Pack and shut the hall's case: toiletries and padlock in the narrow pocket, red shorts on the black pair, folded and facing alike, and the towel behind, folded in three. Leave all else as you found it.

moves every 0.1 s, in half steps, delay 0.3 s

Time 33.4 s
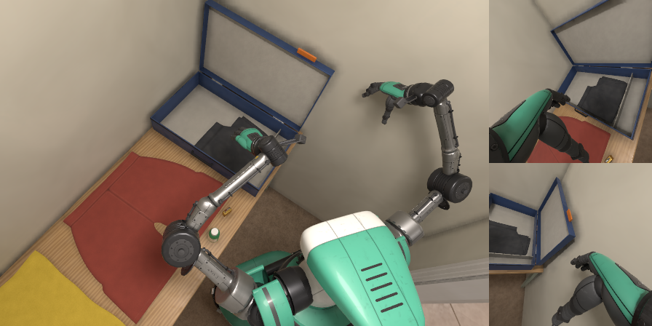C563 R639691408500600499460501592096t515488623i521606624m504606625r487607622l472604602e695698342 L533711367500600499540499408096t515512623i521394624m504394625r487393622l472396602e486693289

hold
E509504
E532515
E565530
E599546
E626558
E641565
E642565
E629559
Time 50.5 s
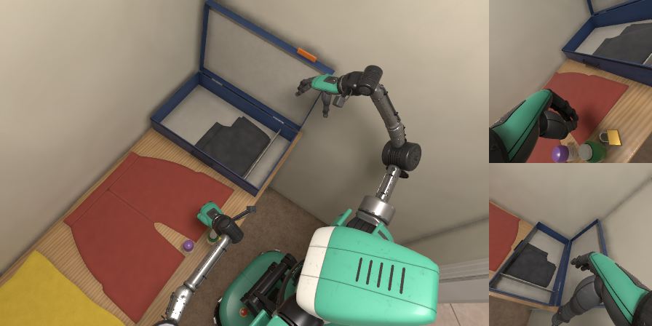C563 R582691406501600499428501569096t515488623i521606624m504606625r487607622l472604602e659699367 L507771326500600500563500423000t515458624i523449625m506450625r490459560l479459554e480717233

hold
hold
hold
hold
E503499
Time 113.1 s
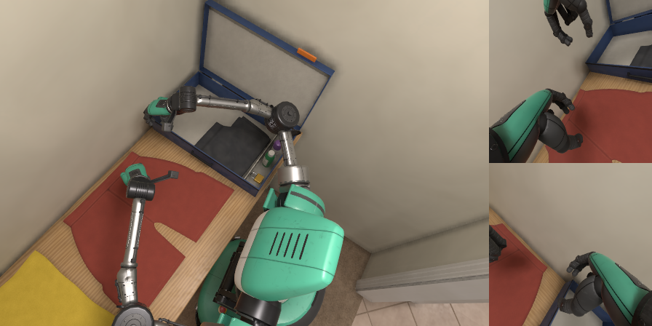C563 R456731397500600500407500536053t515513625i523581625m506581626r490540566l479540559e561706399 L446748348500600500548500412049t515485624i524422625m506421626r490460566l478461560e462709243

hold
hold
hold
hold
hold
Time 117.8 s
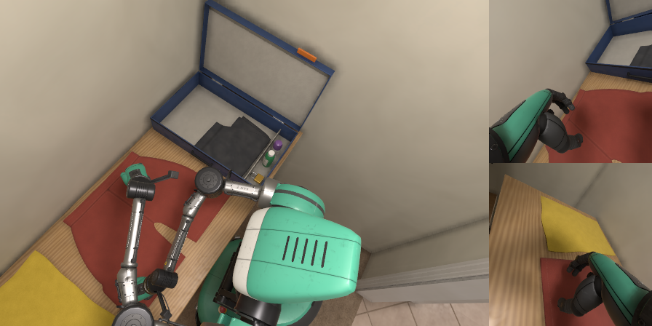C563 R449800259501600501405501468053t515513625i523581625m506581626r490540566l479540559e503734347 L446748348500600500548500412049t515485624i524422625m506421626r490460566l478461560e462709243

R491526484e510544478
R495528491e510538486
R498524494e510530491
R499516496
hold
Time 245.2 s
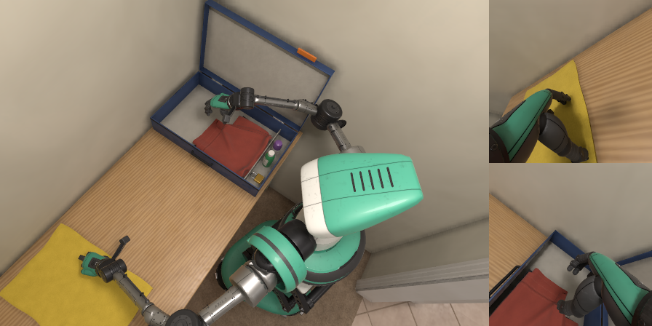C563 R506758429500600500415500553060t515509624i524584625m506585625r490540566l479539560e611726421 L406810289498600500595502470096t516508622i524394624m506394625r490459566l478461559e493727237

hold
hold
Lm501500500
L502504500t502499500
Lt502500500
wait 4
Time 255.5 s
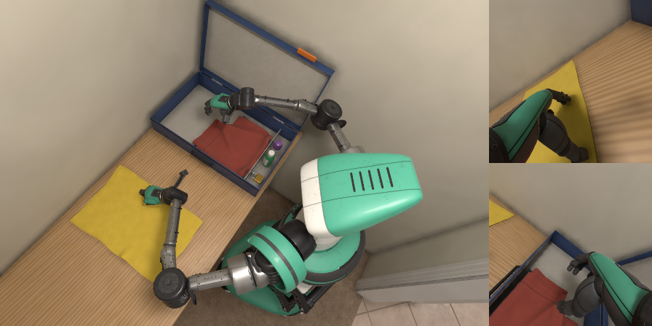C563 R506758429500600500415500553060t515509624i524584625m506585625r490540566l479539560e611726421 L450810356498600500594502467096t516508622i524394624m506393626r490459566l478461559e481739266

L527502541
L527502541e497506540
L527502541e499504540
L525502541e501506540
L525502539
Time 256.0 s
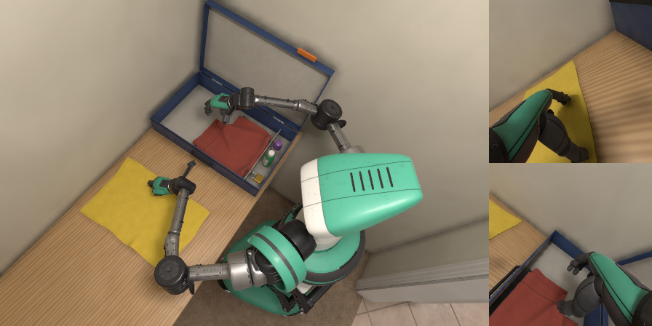C563 R506758429500600500415500553060t515509624i524584625m506585625r490540566l479539560e611726421 L457810366498600500594502467096t516508622i524394624m507394625r490459566l478461559e480743275

L525502537
L523502533m501500500
L521502531m500500499
L517502527
L515502524
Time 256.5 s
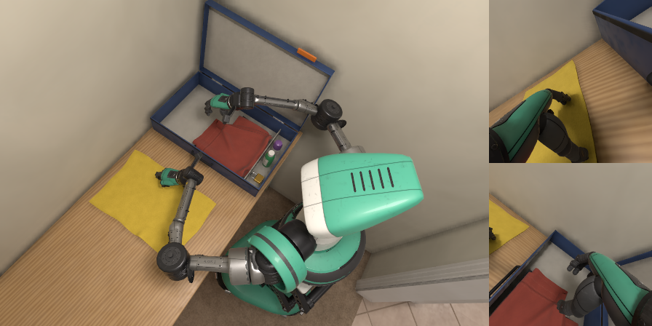C563 R506758429500600500415500553060t515509624i524584625m506585625r490540566l479539560e611726421 L463810376498600500594502467096t516508622i524394624m507394625r490459566l478461559e480744285

L513502518m500500501
L510502514
L506502508
hold
hold
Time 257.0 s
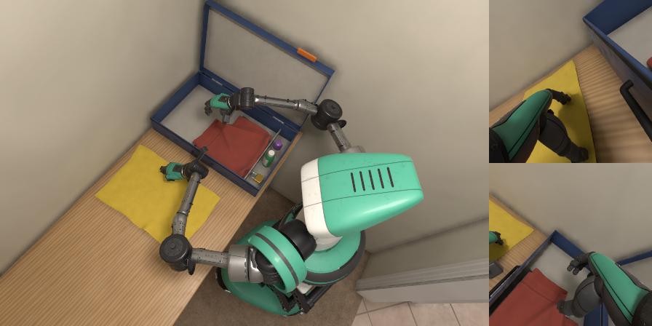C563 R506758429500600500415500553060t515509624i524584625m506585625r490540566l479539560e611726421 L467810383498600500594502467096t516508622i524394624m506394625r490459566l478461559e481746291

hold
Lm501502500
hold
hold
hold
Lm500501501
hold
Lt502500500
hold
L500502500m500501500
hold
hold
hold
hold
hold
hold
hold
hold
hold
hold
Lm499500500
hold
hold
Lt501500500
hold
Lm501500500
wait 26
Lt500500501
hold
hold
hold
Lt500500499
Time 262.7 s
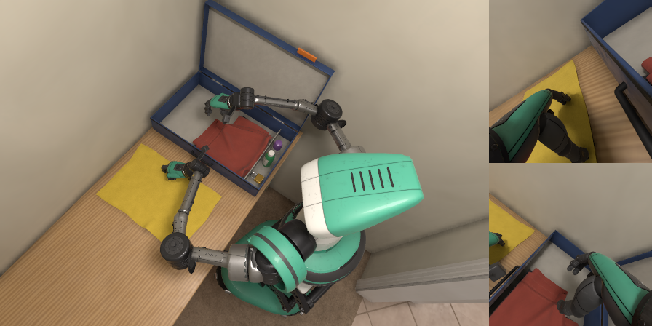C563 R506758429500600500415500553060t515509624i524584625m506585625r490540566l479539560e611726421 L468810384498600500594502467096t516508622i524394624m506394625r490459566l478461559e481746292

hold
L500500500t499491503i500506501m500503500
L500488498t499486502i500511501m500509500
L500474496t499483502i500515501m500512500
L498460490t500490500i500512500m500512500
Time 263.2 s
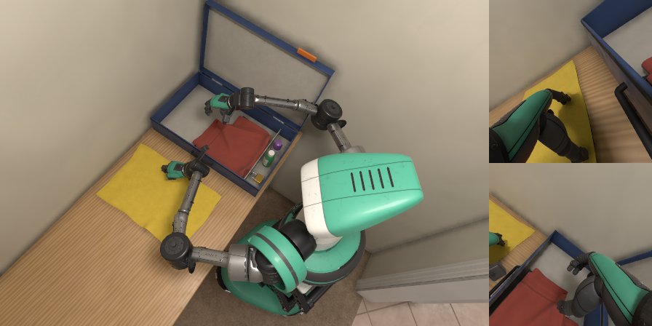C563 R506758429500600500415500553060t515509624i524584625m506585625r490540566l479539560e611726421 L468810384498600500594502467096t516508622i524394624m506394625r490459566l478461559e481746292

R500500498 L495454482500504500500t500499499i500510500m500512500e489474478
R496502486 L493458466500508500500t500499499i500504500m500510500
R489504474 L488470450500512500500t500498500i500503500m500505500
R483506461 L484482437500518500500t500496500i500502500
R480510453502500502500 L480492427500522498500t500486500i500508500m500505500r500500498l501500498
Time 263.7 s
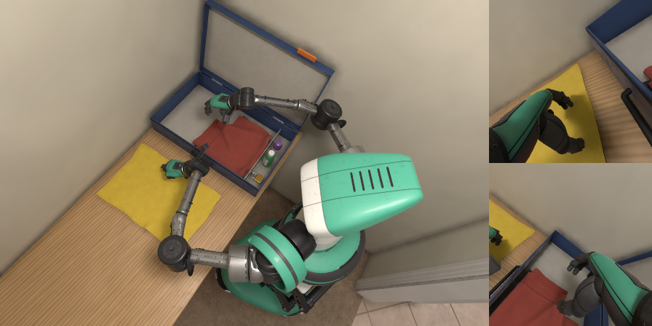C563 R506758429500600500415500553060t515509624i524584625m506585625r490540566l479539560e611726421 L467802381498600500594502466067t515493625i524413625m506411625r490459566l478461559e480743290

R478514443 L479496421500522498500t500497500i500502500m500502500r500501500l501500500
R476514435 L479498421500522500500t500502500i500499500
R472516431500502502500 L481498421500522500500t500507500r500500501
R470516429e463500481 L479498421500522500500
R470518427502500502500e463498479 L479496421500522498500
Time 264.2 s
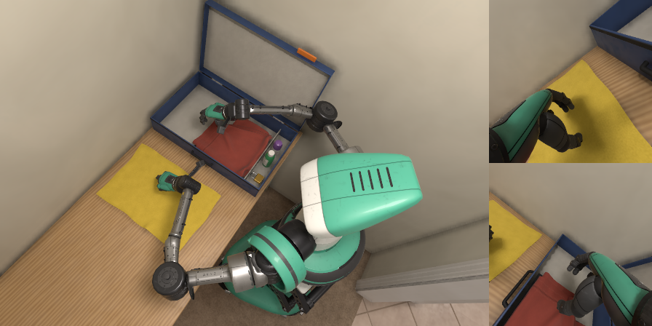C563 R501761418499600501415499553060t515509624i524584625m506585625r490540566l479539560e607727420 L463799364499600501587502450052t515485625i524419625m506417625r490460565l479461559e479738269

R472520427 L479498421498522498500
R474528431 L479500423500522500500
R474536437 L479504425500518500500
R474544441 L482512433500514500500
R476552443 L486522442
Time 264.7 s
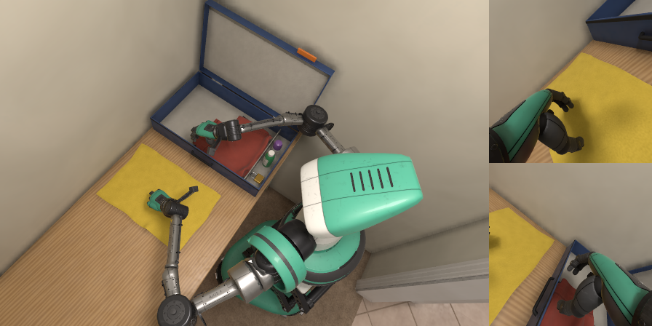C563 R494766399498600502416497554060t515509624i524584625m506585625r490540566l479539560e597728415 L458798344499600500575501434060t515491624i524416625m506416625r490460566l479461559e486730247

R476552445498500500500 L489530458500504500500
R478554445498500498500e467518469 L493532472
R478556447e469518467 L496530486
R480560453e471522467 L498526490
R485562460 L500514496
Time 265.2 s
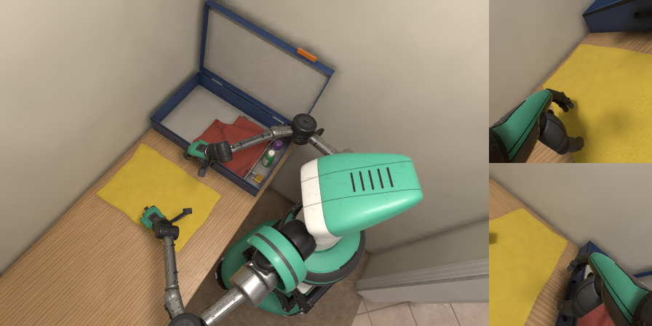C563 R487778384498600501416498554060t515509624i524584625m506585625r490540566l479539560e588733407 L454803329499600501569501427060t515491624i524416625m506416625r490460566l479461559e494725235

R489566468500500500500
R493564478
R496560486
R498552494
R498546496 L500500500
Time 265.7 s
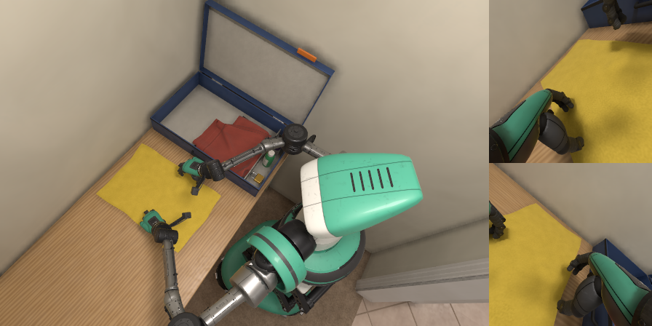C563 R483794373499600501416499554060t515509624i524584625m506585625r490540566l479539560e581740399 L453807327499600501569501427060t515491624i524416625m506416625r490460566l479461559e494725235

R500536498
R500528498
R502516500
hold
hold
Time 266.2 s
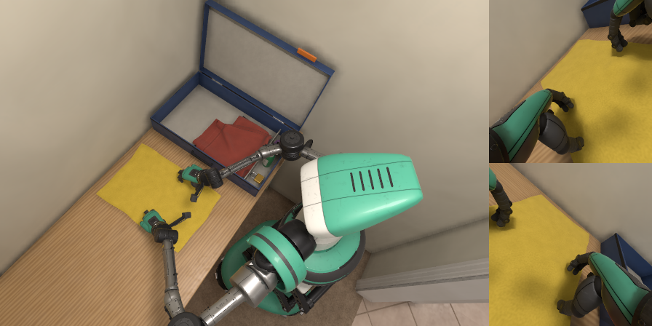C563 R482806372499600501416499554060t515509624i524584625m506585625r490540566l479539560e581746396 L453807327499600501569501427060t515491624i524416625m506416625r490460566l479461559e494725235

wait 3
R500502500 L500502500
R500506500 L500506500
R500510500 L500508500
R500510500 L500508500
R500508500 L500508500
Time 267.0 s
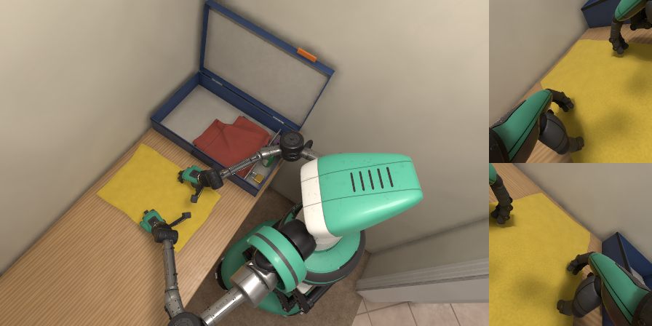C563 R483808372499600501416499554060t515509624i524584625m506585625r490540566l479539560e581747396 L453808327499600501569501427060t515491624i524416625m506416625r490460566l479461559e494725235

R500508500 L500506500
L502504500
hold
hold
L500502498
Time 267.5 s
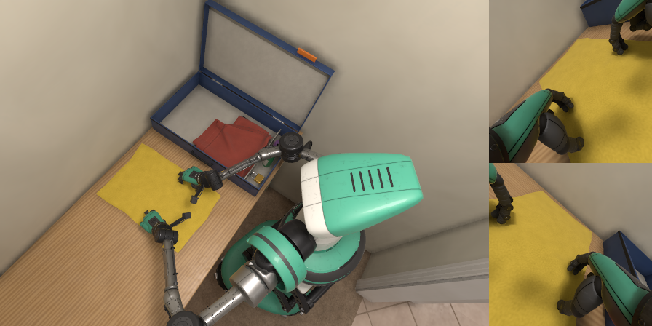C563 R482810372499600501416499554060t515509624i524584625m506585625r490540566l479539560e581748395 L453809328499600501569501427060t515491624i524416625m506416625r490460566l479461559e493726236

hold
Lm500499500
hold
R500502500
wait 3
Rt500506500i500495500m500495500 Lt500495500i500505500m500505500
hold
Ri500495500m500495500 Li500505500m500505500
Rt500505500i500495500m500495500 Lt500496500i500505500m500505500
Ri500495500m500495500 Lt500496500i500505500m500505500
Rt500504500i500495500m500495500 Lt500496500i500505500m500505500
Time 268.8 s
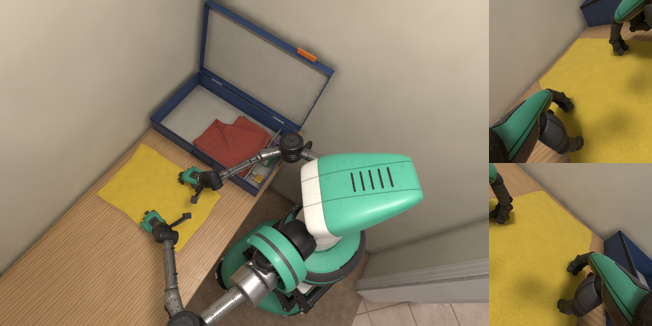C563 R483810372499600501416499554054t515512624i524581625m506582625r490540566l479539560e581749395 L454810327499600501569501427055t515489624i524419625m506419625r490460566l479461559e494726236

Rt500504500i500495500m500495500 Lt500496500i500505500m500505500
Rt500504500i500495500m500495500 Lt500495500i500505500m500505500
Rt500504500i500495500m500495500 Li500506500m500505500
Rt500505500i500495500m500495500 Lt500495500i500506500m500505500
Rt500505500i500495500m500495500 Lt500495500i500506500m500505500
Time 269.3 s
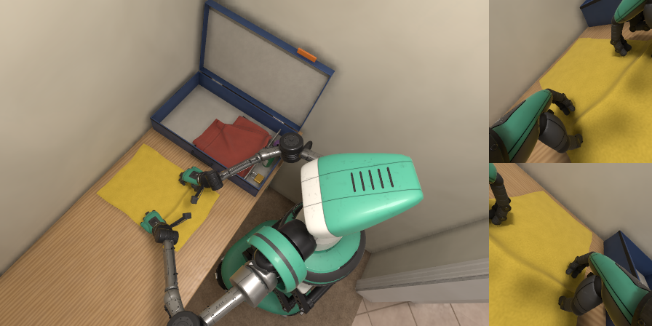C563 R483810372499600501416499554043t515516624i524574625m506575625r490540566l479539560e581749395 L454810327499600501569501427045t515485624i524425626m506425625r490460566l479461559e494726236

Rt500505500i500495500m500495500 Lt500495500i500506500m500505500
Rt500505500i500495500m500494500 Lt500494500i500506500m500505500
Rt500506500i500495500m500494500 Lt501494500i500507500m500505500
Rt500506500i500495500m500494500 Lt501494500i500507500m500505500
Rt500506500i500495500m500494500 Lt500493500i500507500m500505500
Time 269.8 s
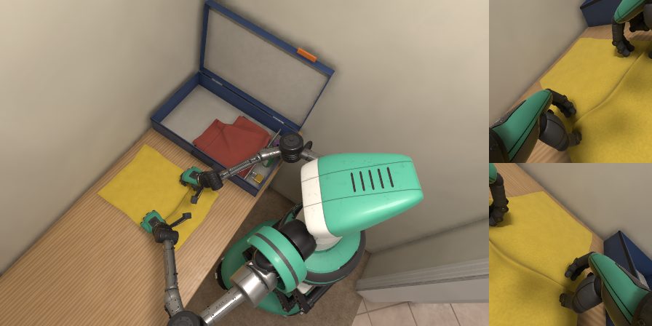C563 R483810372499600501416499554031t515521625i524566625m506568626r490540566l479539560e581749395 L454809327499600501569501427033t514480625i524433626m506432625r490460566l479461559e493726236

Rt500507500i500495500m500494500 Lt500493499i500508499m500506499
Rt500507499i500494500m500494499 Lt500493500i499508499m500506500
Rt500508499i500494500m500493499 Lt500493500i499508499m500505500
Rt500508499i500494500m500493499 Li499507499m500505500
Ri499493499m500493499 Lt500492499i500507499m500506500
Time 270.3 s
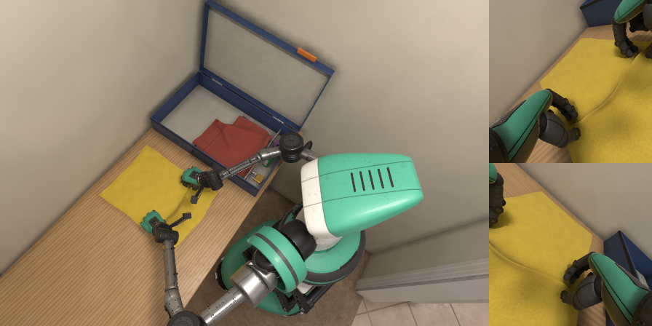C563 R483810372499600501416499554018t515527625i524559626m506561626r490540566l479539560e581748395 L454809328499600501569501427018t515473625i524442626m506439625r490460566l479461559e494726236

Rt500502499i499493499m500495499 Lt500491499m500506500
Rt500504499m500497498 Lt500493499m500507499
Rt501514496i498495498m499492496r500500499l500500499 Lt499496499m500507499
Rt502525492i497492496m499488494r500500497l500500497 Lt500489497i498503499m499505498
Rt503531488i497489494m499485492 Lt501479494i497508497m499507496r500500498l500500498
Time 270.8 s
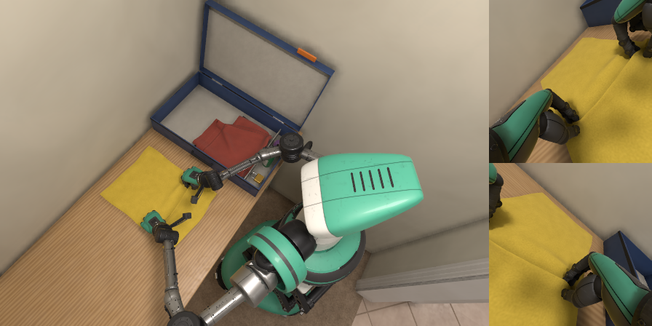C563 R483810372499600501416499554009t515530625i524551626m507556627r490540566l479539560e581748395 L454809327499600501569501427006t516469625i524451625m507446626r490460566l479461559e494726236

Rr500500497 Lt502471489i495512495m498510493r500500497
Rr500500497l501500498 Lt503470488i495514494m499511493l500500497
Rm496490495l501501498 Lt503470488r500500497
Ri495489496m496489495r500500497l501501498 Lr500500497l501500498
Rr500500497l500500498 Ll501499498
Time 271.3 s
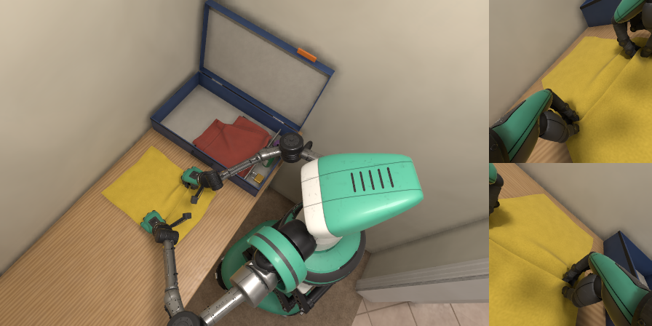C563 R483810371499600501416499554001t516535624i525549625m509552624r490540563l479539557e581748395 L454809327499600501569501427000t515466625i523451625m505451625r491460564l479460558e494726236

Ri495489495m500489494l500500498 Lr499500497l500499498
R500502502i495488495r499501498l500500498 Ll500500498
Rr499501498l500501498 Lr500499497l500500498
Rt502527489 Ll500500498
Ri497487494m498490495r500501499 Lr500499498
